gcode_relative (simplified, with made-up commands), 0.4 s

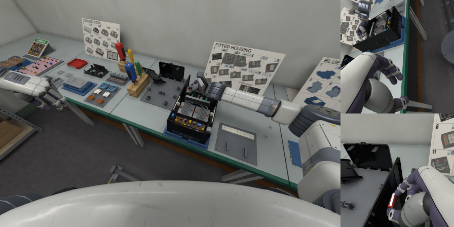R 663 -113 117, 28 64 -72, 93 -38 2, 13, tips 15 28 124, 15 67 126, 6 44 67, -10 41 60, -21 40 54. L 390 430 277, 0 0 -100, -8 100 0, 30, tips 15 -24 124, 23 -69 125, 7 -69 125, -10 -40 66, -22 -39 60. Base. Head 0 54. Camera 122 0 612, 58 0 -81, 0 -100 0

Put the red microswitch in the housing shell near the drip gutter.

T1 G91 G1 X-0.2 Y-0.8 Z-1.4 A0.0 B0.0 C0.0 S0.0
T1 M100 (thumb) 0.5 2.8 -0.9
T1 M100 (index) 0.5 -2.6 -1.0
T1 M100 (middle) 0.1 -0.2 -1.1
T1 M100 (ring) -0.4 0.8 -1.3
T1 M100 (little) -0.4 1.0 -1.0
T2 G91 G1 X0.0 Y0.0 Z0.0 A0.0 B0.0 C0.0 S29.9
